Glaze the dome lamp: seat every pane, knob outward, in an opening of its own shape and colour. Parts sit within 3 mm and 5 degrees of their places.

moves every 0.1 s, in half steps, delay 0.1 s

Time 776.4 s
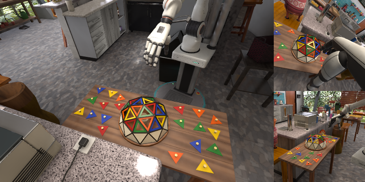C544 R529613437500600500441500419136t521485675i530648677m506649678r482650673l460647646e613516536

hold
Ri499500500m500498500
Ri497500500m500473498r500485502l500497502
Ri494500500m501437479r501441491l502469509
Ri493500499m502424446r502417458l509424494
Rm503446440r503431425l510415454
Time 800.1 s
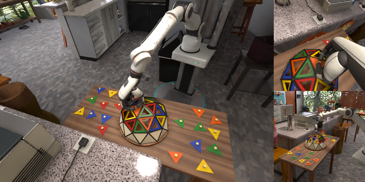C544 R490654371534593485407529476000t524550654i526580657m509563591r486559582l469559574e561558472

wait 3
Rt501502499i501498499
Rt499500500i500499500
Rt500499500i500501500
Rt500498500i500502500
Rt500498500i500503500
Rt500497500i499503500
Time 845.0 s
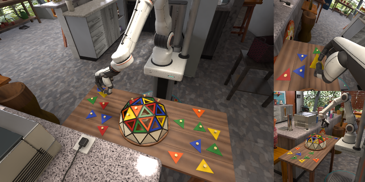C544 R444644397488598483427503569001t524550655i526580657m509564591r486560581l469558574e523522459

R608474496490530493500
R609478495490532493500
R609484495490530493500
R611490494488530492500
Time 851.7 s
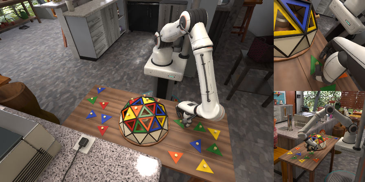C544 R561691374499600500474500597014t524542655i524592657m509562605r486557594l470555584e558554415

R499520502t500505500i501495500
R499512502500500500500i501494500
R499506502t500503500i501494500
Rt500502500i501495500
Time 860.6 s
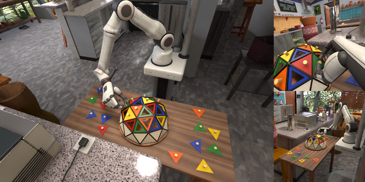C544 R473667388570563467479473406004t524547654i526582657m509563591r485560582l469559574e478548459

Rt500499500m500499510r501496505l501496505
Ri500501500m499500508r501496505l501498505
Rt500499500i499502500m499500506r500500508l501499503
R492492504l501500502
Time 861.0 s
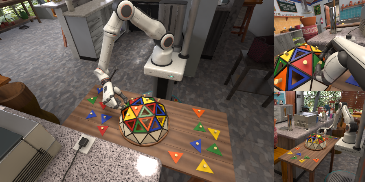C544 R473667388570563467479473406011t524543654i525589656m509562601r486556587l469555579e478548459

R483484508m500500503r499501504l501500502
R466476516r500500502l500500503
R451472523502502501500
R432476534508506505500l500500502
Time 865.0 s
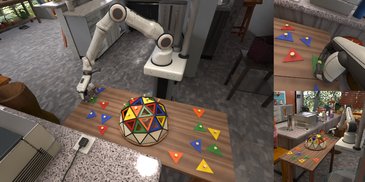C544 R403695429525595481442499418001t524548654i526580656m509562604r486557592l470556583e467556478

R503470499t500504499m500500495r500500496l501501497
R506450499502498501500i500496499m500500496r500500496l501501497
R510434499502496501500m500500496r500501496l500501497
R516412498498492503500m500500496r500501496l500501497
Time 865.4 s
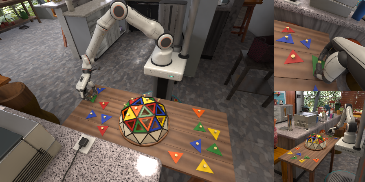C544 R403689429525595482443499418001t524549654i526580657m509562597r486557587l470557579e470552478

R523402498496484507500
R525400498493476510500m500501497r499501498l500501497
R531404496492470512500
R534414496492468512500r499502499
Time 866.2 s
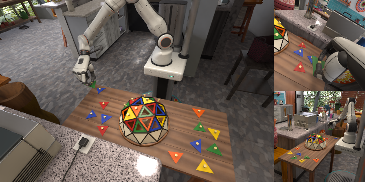C544 R414651427514597481476485404001t524549654i526580657m509563592r486560582l469559574e490532481

R547428495494466513500
R550430492495466511500
R553434492495466511500
R556436491497466512500
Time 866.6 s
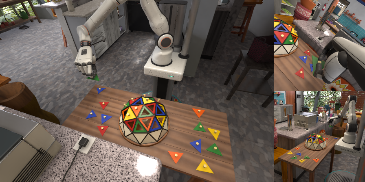C544 R423635426508598480502479402001t524549654i526580657m509563592r486560582l469559574e500526481

R559438491498466513500
R563444491498466513500
R567448489497466512500
R570452488500466512500
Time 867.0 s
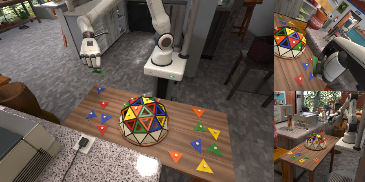C544 R436622424501598479529480406001t524549654i526580657m509563592r486560582l469559574e512521482

R573458488500466512500
R578464487501466513500
R581472486501466513500
R581482486501466513500
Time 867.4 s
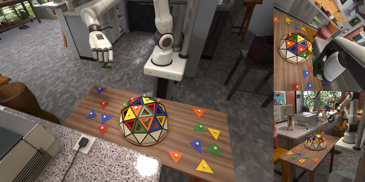C544 R451613421494597478553484417001t524549654i526580657m509563592r486560582l469559574e526517483

R584490485501466513500
R584500485503468514500
R584508485503468514500
R582516484503466514500
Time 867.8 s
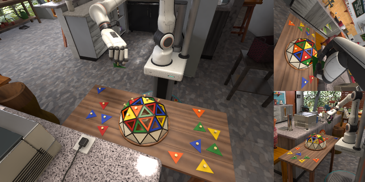C544 R468611417488597478573494432001t524549654i526580657m509563592r486560582l469559574e539516486

R580524483503466514500
R578534484505468515500
R572540485505468515500
R570544484505468515500
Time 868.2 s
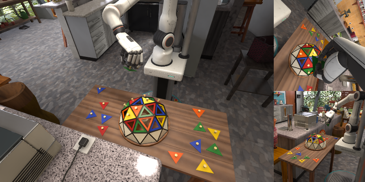C544 R485616414481595477588506452001t524549654i526580657m509563592r486560582l469559574e548516491

R568550485505468515500
R562554486505468515500
R558558485505468515500
R557566482506468516500
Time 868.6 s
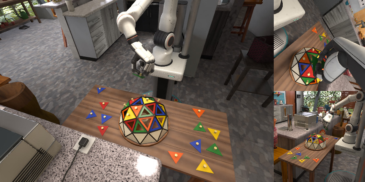C544 R498625410475594477594518472001t524549654i526580657m509563592r486560582l469559574e550517495

R555574481507470514500
R549582480505476511500
R543586478503480509500
R529574478501488506500
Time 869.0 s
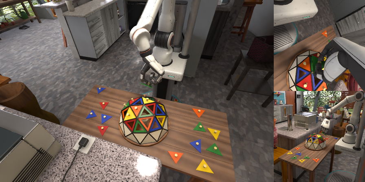C544 R511643406468592476595532497001t524549654i526580657m509563592r486560582l469559574e544516491

R515558481
R505532489497498498500
hold
hold
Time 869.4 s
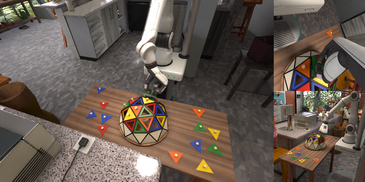C544 R515656401467591476594535503001t524549654i526580657m509563592r486560582l469559574e538516481

hold
hold
hold
R498500499
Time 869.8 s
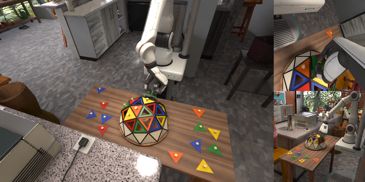C544 R515656402467591475594534503001t524549654i526580657m509563592r486560582l469559574e539516481

hold
R497500501
hold
hold
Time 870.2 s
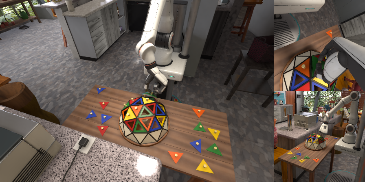C544 R515656401467591475594534503001t524549654i526580657m509563592r486560582l469559574e538516481

R500500500
R498504496
R494512491498498496500
R493518488497498493500
R492516490497500493500
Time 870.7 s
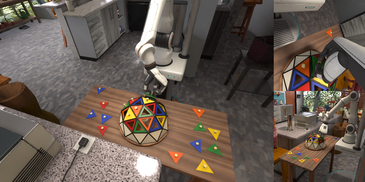C544 R514657400468591474594533503001t524549654i526580657m509563592r486560582l469559574e537516479

R493512493
R496508495
R498506496500498500500
R498506496
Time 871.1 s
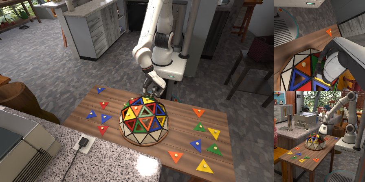C544 R513660398471592473595531503001t524549654i526580657m509563592r486560582l469559574e534517474

R498506496
hold
hold
Rt501502499i501497498r500501499
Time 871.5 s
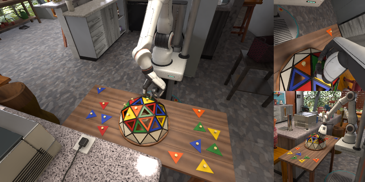C544 R513661397472592473595530503001t524549654i526580657m509563592r486560582l469559574e534517472

Rt500501500i500499500r500500499
Rt500499500i500501500r500499500
Rt500499500i500501500r500500501
Rt500498500i500502500
Rt500497500i500503500
Rt500494501i499508500m500500502r500499502l500499502
Rt500495500m500499507r500498506l501497504
Rt500499500m500499510r500498506l501497505
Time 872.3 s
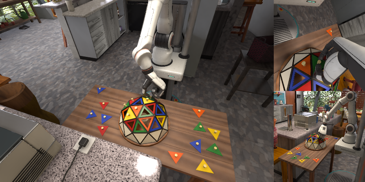C544 R513662397471592473595531503010t524543655i525587657m509563593r486559584l469558575e534517472

Rm500500508r500499506l501497504
R501496503t500501500i500501499m500500506r500500506l501498504
R502486508t500499500i500502499r500500503l500500502
R501472513m500500503r500500503l501500502
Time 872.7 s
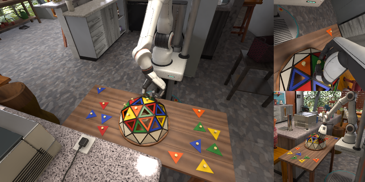C544 R513661398472592473595530504011t524543654i525590657m509562603r486557592l470554581e534517472

R485454509501502498500l500501502
R462442499
R437440483503506495500l500501502
R417442470507510490500
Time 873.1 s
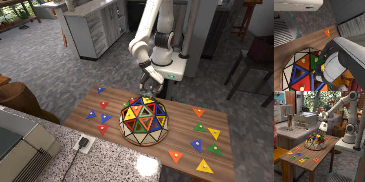C544 R510652399472592473595530503013t524542654i525591656m509562605r486557594l470555583e536516479

R405450466510514488500
R400456466510516488500
R399464465510518488500
R395468467512518486500
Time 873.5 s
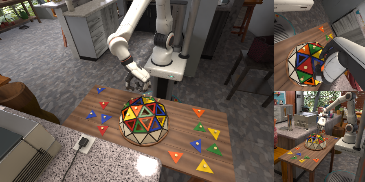C544 R488640392480596481598519494013t524542654i525591656m509562605r486557594l470555584e528518470

R393474470512518486500
R389480475512518489500
R388490481512518489500
R390500490512518489500
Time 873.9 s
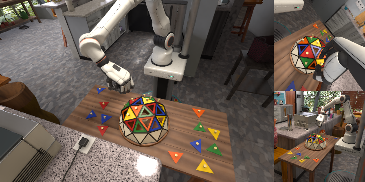C544 R465635386489599492598509483013t524542654i525591656m509562605r486557594l470555584e511526458

R390512500513518492500
R392524511513518492500
R403540525513518492500
R417556536513518492500
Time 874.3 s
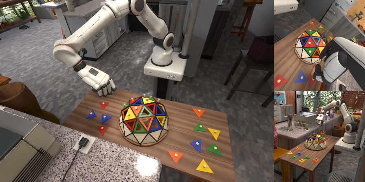C544 R442638388499600502595502470013t524542654i525591656m509562605r486557594l470555584e492540450

R433568547513518492500
R448578554514518493500
R463584557514518493500
R474590557514516493500
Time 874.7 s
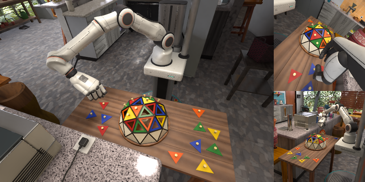C544 R429654399508599513590498457013t524542654i525591656m509562605r486557594l470555584e478555449

R486592558516516494500
R494594553515516495500
R498592547512514496500
R503592540509510497500
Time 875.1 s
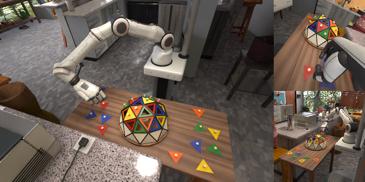C544 R427674411516596522584498446013t524542654i525591656m509562605r486557594l470555584e469566450

R505580529506506499500
R503562517
R503534507
hold
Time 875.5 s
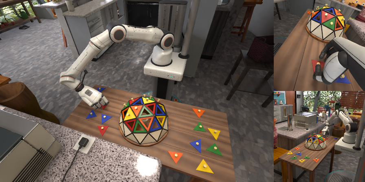C544 R427690416519595525582499443013t524542654i525591656m509562605r486557594l470555584e465575451

hold
hold
hold
hold
R504496501
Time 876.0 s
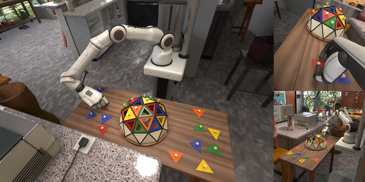C544 R427691416519595525582499443013t524542654i525591656m509562605r486557594l470555584e465576451

hold
R503498502
hold
hold
R502508501
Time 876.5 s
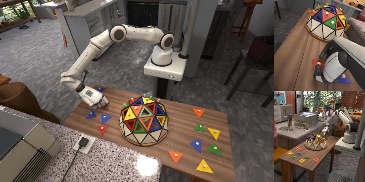C544 R428691416518595525582499443013t524542654i525591656m509562605r486557594l470555584e465575451

R503518499t500503500i500498500
R503518499t500505500i500495500
R503512499
R502506501t500503500i500495500
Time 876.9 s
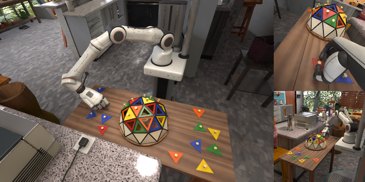C544 R428694416519595525582499443010t524545654i525589656m509562605r486557594l470555584e464578451

Rt500502500i501495500
Ri501495500
Rt500503500i501495500
Rt500503500i500495500
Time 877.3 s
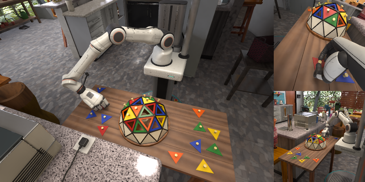C544 R428695416519595525582499443003t524548654i526583657m509562605r486557594l470555584e464578451

Rt500499500i499500500
Rt500501499i500498499m500500499r500500499l500500499
Rt501503498i501497498m500499495r500500496l501501496
R502496501
R502488501t500504499i500496499m500500495r500500496l501501496
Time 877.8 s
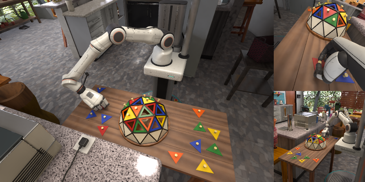C544 R428695416518595525582499443001t524549654i526581657m509562604r486557592l470556583e464578451

R503476499m500500495r500500496l500501497
R504458498502502501500r500500496l500501497
R506442494502506501500i501496498m500500496r500501496l500501497
R510426488503516499500t501504499m500500496r500501496l500501497
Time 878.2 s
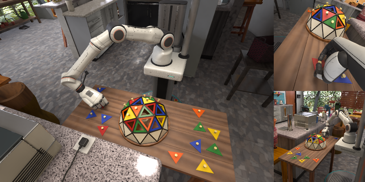C544 R428690416518595525582500442000t524549654i526580657m509561597r486557587l470557578e465575451

R513420480506526499500
R514430478507530500500m500501497r499501497l500501498
R515444477510534499500
R515450477510536499500m500502499r499502498
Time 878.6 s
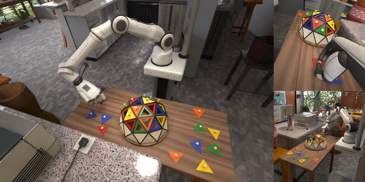C544 R430674412522594525571502430000t524549655i526580657m509562593r486558583l469558575e470563453

R516452475509534501500
R518454473509534501500
R519456472509534501500
R520458470509534501500
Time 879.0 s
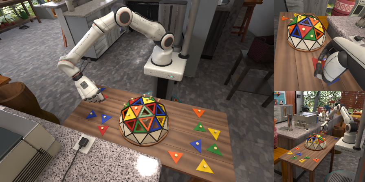C544 R433664406529592526550509414001t524549655i526580657m509563592r485560581l469559574e476554455

R522460467512534500500
R523462465512534500500
R523466465511534502500
R522468462512534503500
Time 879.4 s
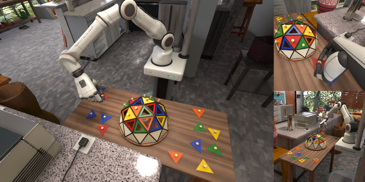C544 R438656398536590526526518405001t525549655i526580657m509564592r485560581l469559574e482546455

R525470462513532502500
R526472460513532502500
R527476458515532503500
R529478457515532503500
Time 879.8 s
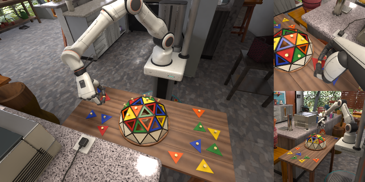C544 R443649390542587526501528404001t524549655i526580657m509564592r485560581l469559574e490540454

R527482458515532503500
R529484457515530503500
R530488455517530504500
R530492455518532502500
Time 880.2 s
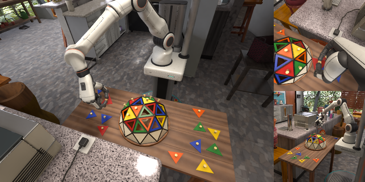C544 R449646380547584526478540411001t524549655i526580657m509564592r485560581l469559574e496536451

R531496456518532502500
R531500456518530502500
R531502456519530503500
R531508456519530503500
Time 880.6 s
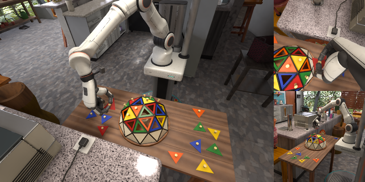C544 R455645371552581526460550423001t525549655i526580657m509564592r485560581l469559574e500536447

R530510458519528503500
R531514460519528503500
R532518461521528502500
R532522461522528503500
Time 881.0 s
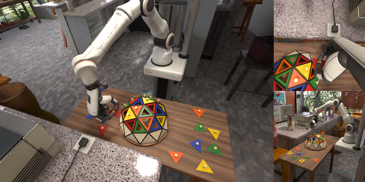C544 R462647360557578527442561446001t525549655i526580657m509564592r485560581l469559574e503540439

R533528464522528503500
R539538466522526503500
R544548469521524502500
R541550484514516500500
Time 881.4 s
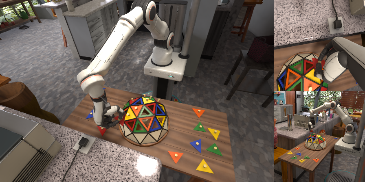C544 R469652352561574527433567468001t525549655i526580657m509564592r485560581l469559574e504547430

R535544501507508500500
R522524507
hold
hold
